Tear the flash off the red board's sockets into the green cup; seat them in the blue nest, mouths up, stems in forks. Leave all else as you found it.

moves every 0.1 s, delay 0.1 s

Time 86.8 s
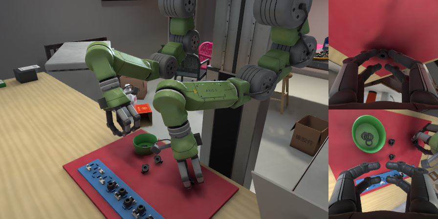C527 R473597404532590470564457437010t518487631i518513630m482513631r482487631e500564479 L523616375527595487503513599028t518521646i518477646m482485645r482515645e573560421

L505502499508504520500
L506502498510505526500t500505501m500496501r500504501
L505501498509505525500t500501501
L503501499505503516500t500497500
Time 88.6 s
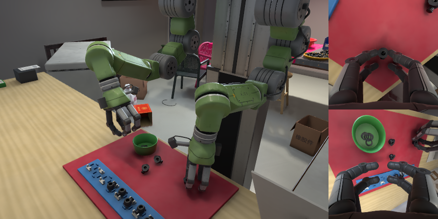C527 R473597404531590470563457436018t518483631i518517631m482516631r482483631e500564479 L524618374490599501509500600019t518517647i518482647m482482647r482519647e585564427

Lt500492497i500511496m500509497r500490497
R501500500 Lt500482492i500526488m500522489r500477489
L501500500t500477488i500533482m500528484r500470484
L501495501t500481491i500528486m500518490r500482490
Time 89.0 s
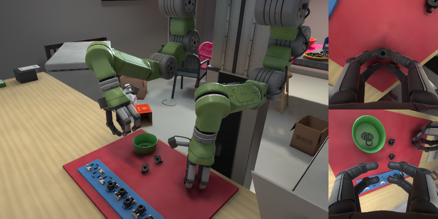C527 R473597404531590470563457436018t518483631i518517631m482517631r482483631e500564479 L524618375489599501509500600015t518515647i518484647m482495642r482507643e585564428

L500488501500499500500t500483493i500524489m500511495r500489495
Re500499500 L499479501t500485494i500523490m500509496r500491496e498496498
L496473504501500500500t500486494i500522491m500508496r500492496e496493496
Re499501499 L486472512505502502500t500486494i500520491m500507496r500493496e492492493
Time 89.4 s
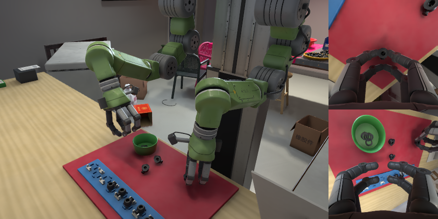C527 R473597404531590470563457436018t518483631i518517631m482517631r482483631e500564479 L523612375489599501508500600015t518515647i518484646m482495642r482506642e584562427

L474476520509504505500t500487494i500519492m500506497r500494497e488492489
L466485527513506507500t500488495i500518493m500505498r500495498e485496488
L463493530516507508500e484498487
L462499532517507510500r500494497e484500488
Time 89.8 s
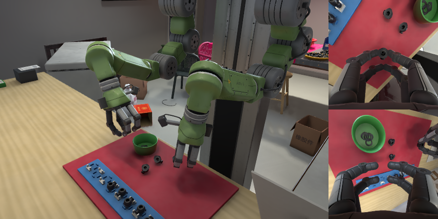C527 R473597404531590470563457436018t518483631i518517631m482517631r482483631e500564479 L511603384483597516515487598015t518515647i518484647m482495642r482507643e579560422

R502499500 L461501531518507511500e485501489
R505499497 L465503529517507511500e486503489
R508499494500499500500 L469503525516506511500
R509499493 L476503519514505511500
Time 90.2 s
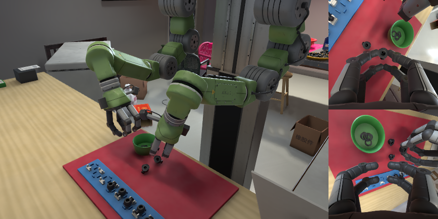C527 R474597403531590470564457436018t518483631i518517631m482517631r482483631e500565478 L496604397472587541528467590015t518515647i518484647m482495643r482507642e573561418

R508500494 L483501514511503509500
R508505496 L492501508506502505500
R507509499 Lr500495498
R506509500
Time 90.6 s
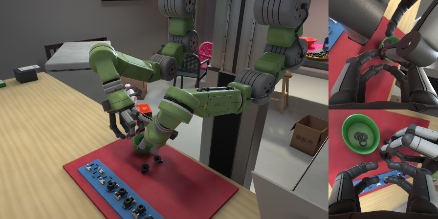C527 R477599400532590470564457437018t518483631i518517631m482517631r482483631e501566478 L489604402467578553536459584015t518515647i518484647m482495643r482507642e571561416

R506507501
R503504500
hold
hold
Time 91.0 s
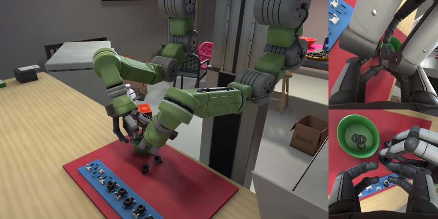C527 R479601400532590470564457437018t518483631i518517631m482517631r482483631e502567479 L489604402466578553536459584015t518515647i518484647m482495643r482507643e571562416

R501499501t500502500m500499500r500501500
R502499500t500506500i500495500m500495500r500505500
R502498499
R502499499i500495500m500495500r500505500
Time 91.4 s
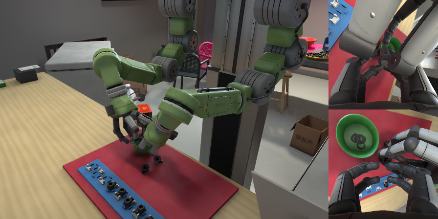C527 R479601400532590470564457437010t518488631i518514631m482513631r482486631e502567479 L489604402466578553536459584015t518515647i518484647m482495643r482507643e571562416

R502500500t500503500i500495500m500495500r500505500
R503501500t500503500i500495500m500495500r500505500
R503502500t500503500i500495500m500495500r500505500
Rt500504500i500495500m500495500r500505500
